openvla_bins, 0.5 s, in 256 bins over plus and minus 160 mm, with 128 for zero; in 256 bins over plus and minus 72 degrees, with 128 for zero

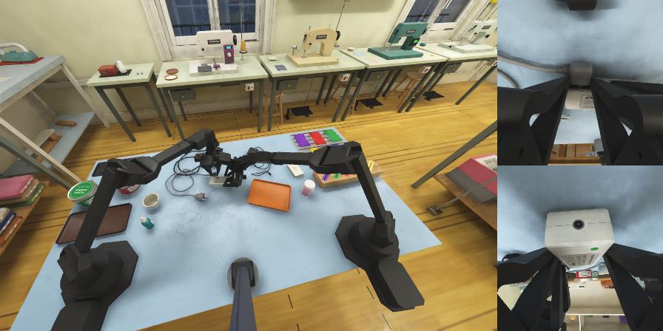R -115 73 787, -67 51 53, 2 73 -68, 48. L -165 40 802, 2 85 53, 100 -2 0, 25. Camera 665, 0 -65 -76

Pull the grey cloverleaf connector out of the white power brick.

121 143 116 130 123 121 168 91 94 153 137 120 121 78
